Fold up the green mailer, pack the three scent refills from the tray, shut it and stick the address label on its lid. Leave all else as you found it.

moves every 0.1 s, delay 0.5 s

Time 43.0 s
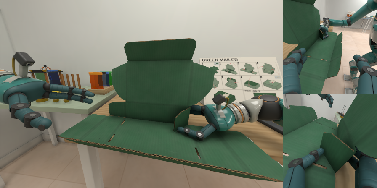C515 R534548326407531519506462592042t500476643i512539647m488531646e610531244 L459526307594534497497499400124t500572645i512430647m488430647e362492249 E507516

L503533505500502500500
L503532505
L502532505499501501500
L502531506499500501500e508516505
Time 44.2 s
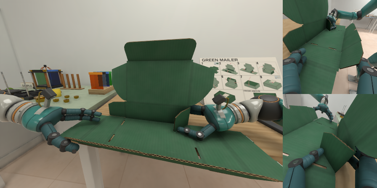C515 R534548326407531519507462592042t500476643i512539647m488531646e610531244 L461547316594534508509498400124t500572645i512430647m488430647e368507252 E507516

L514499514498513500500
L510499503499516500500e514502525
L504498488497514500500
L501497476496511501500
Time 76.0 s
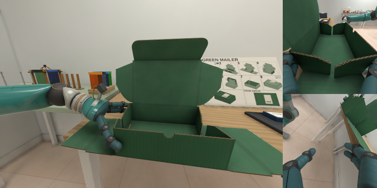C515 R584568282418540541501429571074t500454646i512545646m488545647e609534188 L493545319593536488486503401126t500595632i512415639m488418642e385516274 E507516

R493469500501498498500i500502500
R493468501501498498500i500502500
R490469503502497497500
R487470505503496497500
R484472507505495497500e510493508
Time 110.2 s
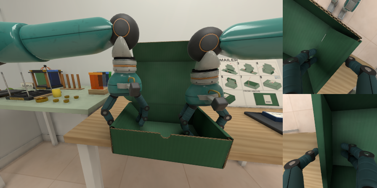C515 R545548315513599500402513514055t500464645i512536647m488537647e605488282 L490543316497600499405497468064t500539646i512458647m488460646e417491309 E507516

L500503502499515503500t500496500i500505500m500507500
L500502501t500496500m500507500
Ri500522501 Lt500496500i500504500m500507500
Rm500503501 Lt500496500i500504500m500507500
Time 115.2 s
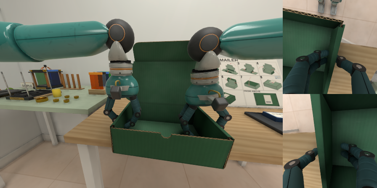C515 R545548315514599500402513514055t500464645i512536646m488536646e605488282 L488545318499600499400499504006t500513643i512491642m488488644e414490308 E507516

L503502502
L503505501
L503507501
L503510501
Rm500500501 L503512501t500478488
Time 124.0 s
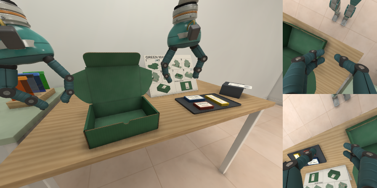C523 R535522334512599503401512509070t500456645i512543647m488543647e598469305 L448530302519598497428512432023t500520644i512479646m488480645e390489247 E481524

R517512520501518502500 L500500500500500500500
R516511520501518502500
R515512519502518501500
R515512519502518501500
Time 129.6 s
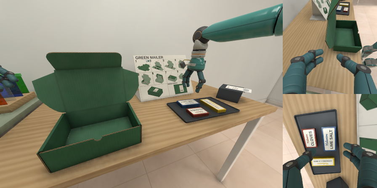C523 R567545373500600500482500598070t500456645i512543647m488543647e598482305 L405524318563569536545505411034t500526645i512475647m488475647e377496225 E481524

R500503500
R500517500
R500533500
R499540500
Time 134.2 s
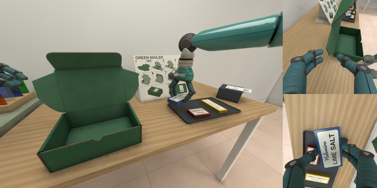C523 R546553357501600502448499586054t500465645i512535647m488537646e598487304 L410524320563565541554501416034t500526645i512475647m488475647e377498223 E481524

R463484468500482500500
R464485469500482500500
R464486470500482500500
R463488472500483500500
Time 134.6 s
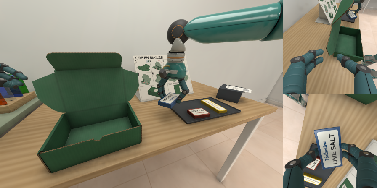C523 R529547343501600503428499569054t500465645i512535647m488537646e595485305 L410524320563565541554501416034t500526645i512475647m488475647e377498223 E481524

R463490474500483499500
R465491476500482499500
R465492478500482500500
R465495481500483500500e467496504
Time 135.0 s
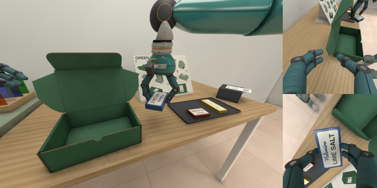C523 R513540330500600504412498547054t500465645i512535647m488537646e587484309 L410524320563565541554501416034t500526645i512475647m488475647e377498223 E481524

R466498485501483500500
R466501488501482500500
R466503491500482500500
R467507495500482500500
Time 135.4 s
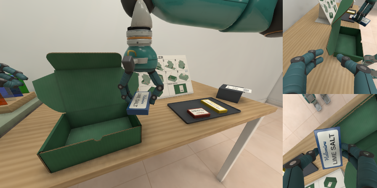C523 R497536318500600505402499522054t500465645i512535647m488537646e574484312 L410524320563565541554501416034t500526645i512475647m488475647e377498223 E481524

R468510500500482500500
R469514505500483500500
R474514507501485500500
R485508505501491501500
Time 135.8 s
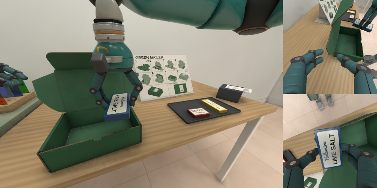C523 R482535312499600506400499495054t500465645i512535647m488537646e559483313 L410524320563565542554501416034t500526645i512475647m488475647e377498223 E481524

R496502502
hold
hold
R498513503
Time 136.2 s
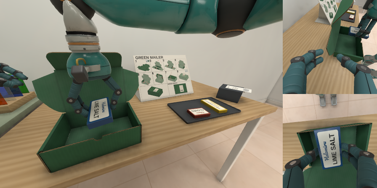C523 R468540313498600506405500469054t500465645i512535647m488537646e546484311 L410524320563565541554501416034t500526645i512475647m488475647e377498223 E481524

R495527506
R495533507
R495532507
R496532507
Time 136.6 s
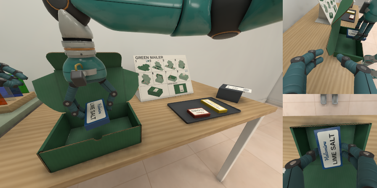C523 R466542314497600506407500464054t500465645i512535647m488537646e543485310 L410524320563565542554501416034t500526645i512475647m488475647e377498223 E481524

R498531507
R499526504
R500520501e497506496
R500513500e497503498
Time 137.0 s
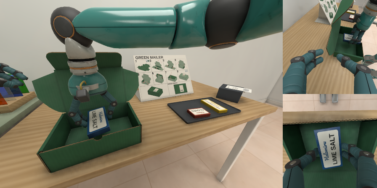C523 R464553316497600506407500464054t500465645i512535647m488537646e541490309 L410524320563565541554501416034t500526645i512475647m488475647e377498223 E481524

R500508500t500507499i500495499m500495499
Rt500502500i500498500m500498500
Rt500499500i500501500m500501500
Rt500498500i500503500m500503500
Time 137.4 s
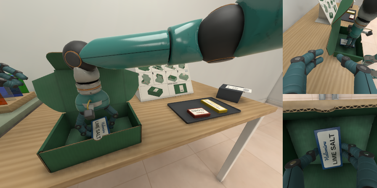C523 R463566318497600506407500464054t500465645i512535647m488537646e539497306 L410524320563565541554501416034t500526645i512475647m488475647e377498223 E481524

Rt500497500i500504500m500504500
Rt500496500i500505500m500505500
Rt500495500i500506500m500502500
Ri500506500
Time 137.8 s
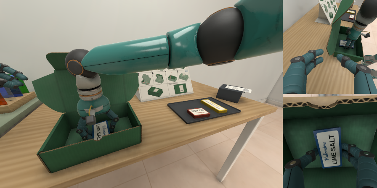C523 R463568318497600507407499464055t500464646i512535647m488537646e539498306 L410524320563565541554501416034t500526645i512475647m488475647e377498223 E481524

Rt500498500i500505500
hold
hold
hold
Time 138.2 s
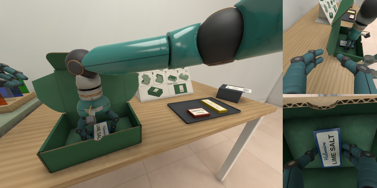C523 R463569318497600507407499464062t500460646i512538646m488541646e539498306 L410524320563565541554501416034t500526645i512475647m488475647e377498223 E481524

R500495500i500501501
R500488500
R501475497i500498500
R503462493
R503456491
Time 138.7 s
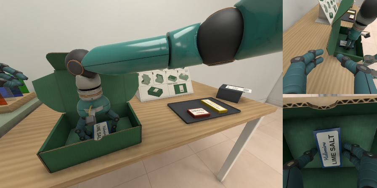C523 R463569318497600507407499464067t500458646i512543646m488541646e539498306 L410524320563565542554501416034t500526645i512475647m488475647e377498223 E481524

R504459491500501499500t500499500m500501500
R507473493500508499500
R511489495499515500500
R517496498499518501500
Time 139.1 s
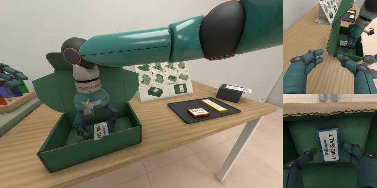C523 R463561317497600507407499464067t500458646i512543647m488541646e539495307 L410524320563565541554501416034t500526645i512475647m488475647e377498223 E481524

R521495501499519500500e519498505
R525493504499519500500e523496505
R529491506499519500500
R533490509499519500500
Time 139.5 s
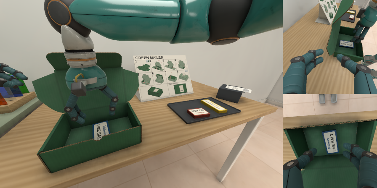C523 R466546314498600507404500472068t500457646i512542647m488542646e542488310 L410524320563565542554501416034t500526645i512475647m488475647e377498223 E481524

R536491511499519500500
R538490513500519500500
R541490515500519500500
R544490518499519501500
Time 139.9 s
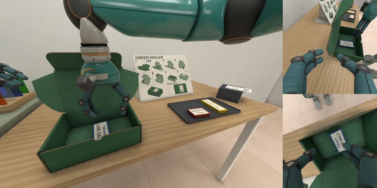C523 R476543315499600506400499500068t500457646i512542647m488542646e550487311 L410524320563565542554501416034t500526645i512475647m488475647e377498223 E481524

R546491519499519500500
R547492519499519500500
R547493520499519500500e540489491
R549496521499519500500
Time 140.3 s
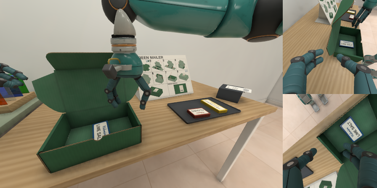C523 R492539320500600505404498529068t500457646i512542647m488542646e565486312 L410524320563565542554501416034t500526645i512475647m488475647e377498223 E481524

R550497522499518500500
R550500522499519500500
R549502522500519500500
R549506521500519500500
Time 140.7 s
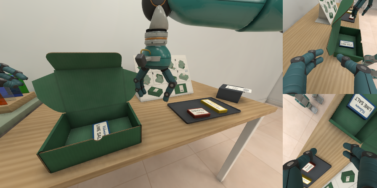C523 R513535328500600504417498556068t500457646i512542647m488542646e583484310 L410524320563565542554501416034t500526645i512475647m488475647e377498223 E481524

R549508521499519500500
R547512520499518500500
R546516519500518500500
R544521517500519500500
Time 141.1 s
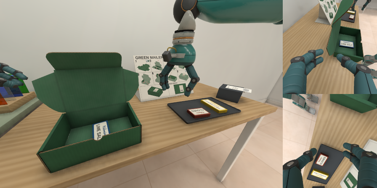C523 R534534337500600502436499577068t500457646i512542647m488542646e600480304 L410524320563565542554501416034t500526645i512475647m488475647e377498223 E481524

R539522515500518500500e511501491
R524515509500511500500
R508505503
hold
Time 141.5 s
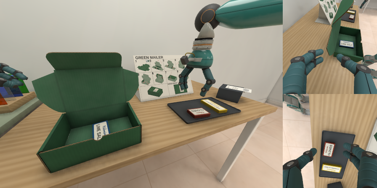C523 R556539346500600501460500592068t500457646i512542647m488542646e611478297 L410524320563565542554501416034t500526645i512475647m488475647e377498223 E481524

hold
hold
hold
R500514499t500503500i500498500m500498500
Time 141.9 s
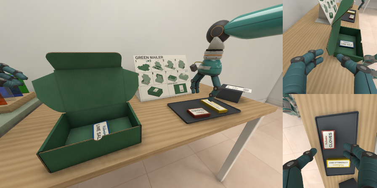C523 R569546352500600500480500598068t500457646i512542647m488542646e616479293 L410524320563565542554501416034t500526645i512475647m488475647e377498223 E481524

R500529498500501500500t500506500i500495500m500495500
R500536498t500502500i500498500m500498500
R500533499500501500500t500499500
R500528499t500498500i500501500
R501521499
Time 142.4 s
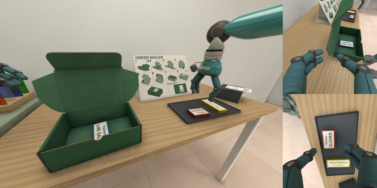C523 R569546352500600500480500598068t500457646i512542647m488542646e616479293 L410524320563565542554501416034t500526645i512475647m488475647e377498223 E481524

R500514500
R500510500
R500505500
hold
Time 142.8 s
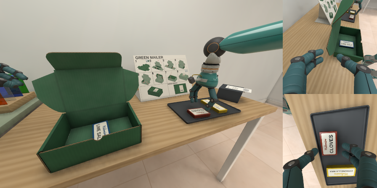C523 R569560351500600500481500598062t500460646i512539647m488539646e615485293 L410524320563565541554501416034t500526645i512475647m488475647e377498223 E481524

Rt500504500i500496500m500496500
Rt500505500i500495500m500495500
Rt500505500i500495500m500495500
Rt500505500i500495500m500495500
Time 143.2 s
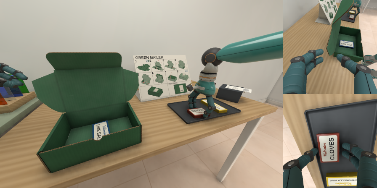C523 R569567351500600500482500598063t500459646i512540647m488539646e614489293 L410524320563565542554501416034t500526645i512475647m488475647e377498223 E481524

Rt500505500i500495500m500495500
Rt500505500i500495500m500495500
Rt500501500i500495500m500500501
Rt500504500i500499500m500499500
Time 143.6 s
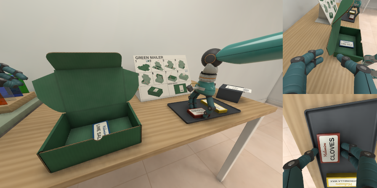C523 R569567351500600500482500598058t500461645i512536647m488536646e614489293 L410524320563565542554501416034t500526645i512475647m488475647e377498223 E481524

Rt500507499i500497499m500496499
Rt500511498i500494498m500493498
Rt500510498i500494499m500494499
Rt500510498i500493499m500493499
hold
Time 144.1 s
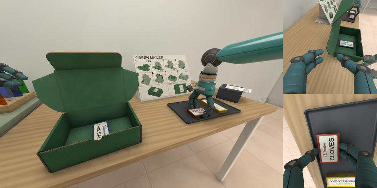C523 R569567351500600500482500598053t500463646i512532647m488533647e614489293 L410524320563565541554501416034t500526645i512475647m488475647e377498223 E481524

hold
R500497500
R500492499
R500484499
R500478500
R500475500
R497475498
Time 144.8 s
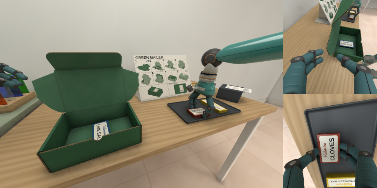C523 R569567351500600500482500598050t500464645i512532646m488532646e614489293 L410524320563565542554501416034t500526645i512475647m488475647e377498223 E481524

R482476491
R466479482500499500500e494491506
R458481478
R457481478501499500500
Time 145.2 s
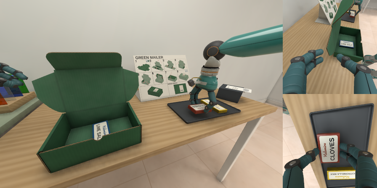C523 R569560350500600500482500598050t500465645i512532646m488532646e615486293 L410524320563565542554501416034t500526645i512475647m488475647e377498223 E481524

R456483478501498500500
R456483479
R455485480500498500500
R454487480500498500500
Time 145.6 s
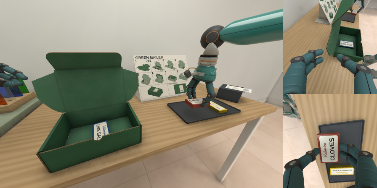C523 R560550345500600500481500598050t500465645i512532646m488532646e615482294 L410524320563565542554501416034t500526645i512475647m488475647e377498223 E481524

R453490480501498501500
R452492481501498501500
R452495482501497501500e462503515
R451499483501497500500
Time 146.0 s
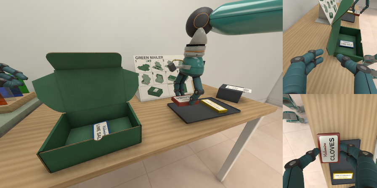C523 R540542336500600502479498598050t500465645i512532646m488532646e608482299 L410524320563565541554501416034t500526645i512475647m488475647e377498223 E481524

R451503485501497500500
R451506486501497501500
R451507487501497501500
R451508487501497501500
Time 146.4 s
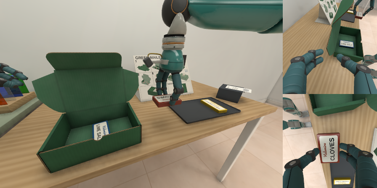C523 R519538327499600503475497597050t500465645i512532646m488532646e594484306 L410524320563565541554501416034t500526645i512475647m488475647e377498223 E481524

R450507486502496501500
R451506485502496501500
R451502484501497501500e453498495
R455499485501498501500
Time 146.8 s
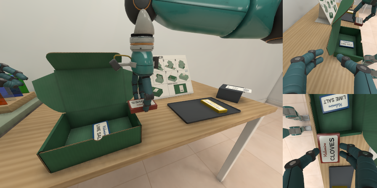C523 R498539320499600504471496596050t500465645i512532646m488532646e575487311 L410524320563565541554501416034t500526645i512475647m488475647e377498223 E481524

R472498490
R491500497
hold
hold
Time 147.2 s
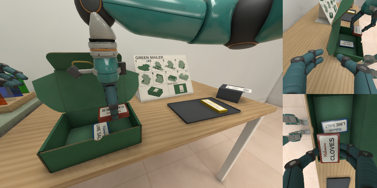C523 R476542314498600506466494594050t500465645i512532646m488532646e554490311 L410524320563565541554501416034t500526645i512475647m488475647e377498223 E481524

R499515505500499500500
R498531510
R498538512
R497535512
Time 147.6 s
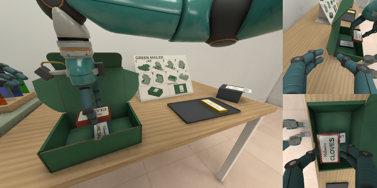C523 R466542311498600507465493593050t500465645i512532646m488532646e542489309 L410524320563565541554501416034t500526645i512475647m488475647e377498223 E481524

R498529507
R499520502
R500513500
R500508500t500507499i500494499m500495499
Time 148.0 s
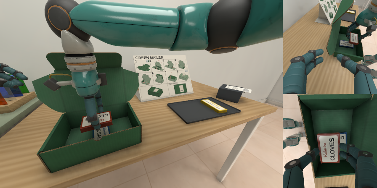C523 R465550314498600506464493593050t500465645i512532646m488532646e542492309 L410524320563565541554501416034t500526645i512475647m488475647e377498223 E481524

R500504500t500502500i500498500m500498500
R500502500t500499500i500501500m500501500
Rt500498500i500502500m500502500
Rt500497500i500503500m500503500
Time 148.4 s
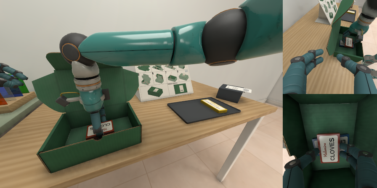C523 R465562317498600507464493593050t500465645i512532646m488532646e541498306 L410524320563565542554501416034t500526645i512475647m488475647e377498223 E481524

Rt500496500i500504500m500504500
Rt500496500i500506500m500506500
Rt500498500
hold
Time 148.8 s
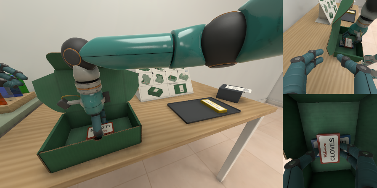C523 R465563317497600507464493593053t500463645i512533647m488533647e541499306 L410524320563565541554501416034t500526645i512475647m488475647e377498223 E481524

hold
hold
hold
R500495500
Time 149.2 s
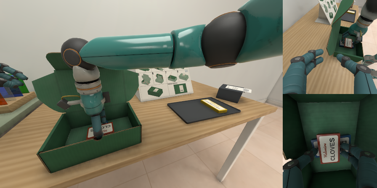C523 R464563317497600507464493593061t500459645i512538647m488538647e541499306 L410524320563565541554501416034t500526645i512475647m488475647e377498223 E481524

R500489499
R501479496
R503472493e503484506
R504468492
R507469493
R521471503499494499500
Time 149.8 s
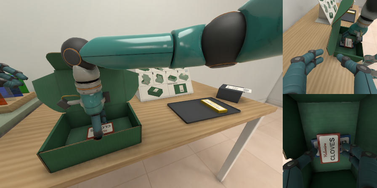C523 R465562317497600507464493593064t500459645i512540647m488540647e541499306 L410524320563565541554501416034t500526645i512475647m488475647e377498223 E481524

R538475515499488499500
R547478521499486499500
R549482521499486499500
R549486520499485499500
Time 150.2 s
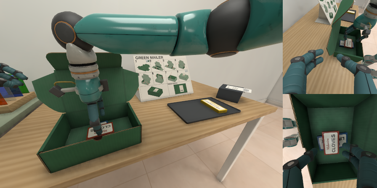C523 R466551314497600507464492593064t500459645i512540647m488540647e542493308 L410524320563565542554501416034t500526645i512475647m488475647e377498223 E481524

R550490521499485499500
R550493522499485499500e546488496
R551495522499485499500
R551498521499484499500
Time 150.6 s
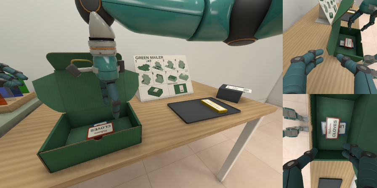C523 R480540319497600506451493587064t500459645i512540647m488540647e556488312 L410524320563565541554501416034t500526645i512475647m488475647e377498223 E481524

R551502521499484498500
R550504521499484498500
R550505522499485499500
R551507522499485499500
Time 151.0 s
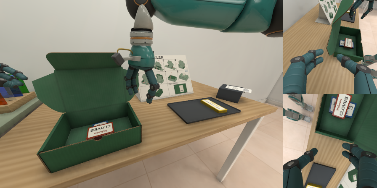C523 R502535328497600505433494574064t500459645i512540647m488540647e577483311 L410524320563565542554501416034t500526645i512475647m488475647e377498223 E481524

R551508521499484499500
R550509521499484500500
R550510522499485499500e520494487
R549510522499485499500
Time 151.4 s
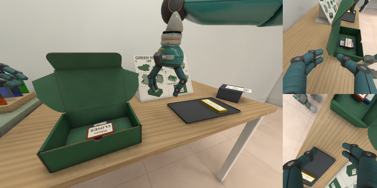C523 R524535337497600504417496556064t500459645i512540647m488540647e595480306 L410524320563565542554501416034t500526645i512475647m488475647e377498223 E481524

R550510522500484499500
R550510521500484499500
R550508521500484500500
R550507521499484500500
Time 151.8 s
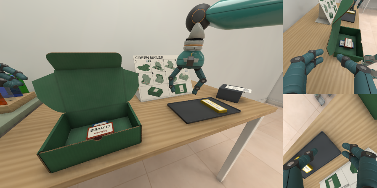C523 R547539347497600502406497535064t500459645i512540647m488540647e607479299 L410524320563565542554501416034t500526645i512475647m488475647e377498223 E481524

R550506521499484499500
R549505522500484499500
R546503520500486499500
R529501512500491499500
